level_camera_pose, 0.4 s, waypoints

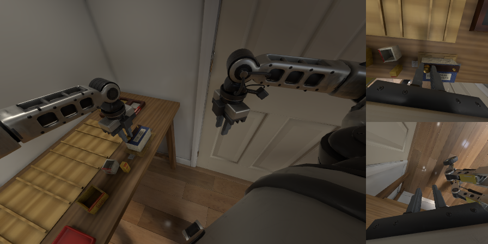R 133 331 302, 0 100 0, 31 0 -95, 27. L -221 408 325, 0 100 0, 44 0 90, 17. Base. Head -31 45. Camera 485, 0 71 71, 100 0 0
R533583326500600500531500405027 L445602331500600500544500590017 B500500500 E500500

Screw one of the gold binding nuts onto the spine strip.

L444602331500600500590499544011
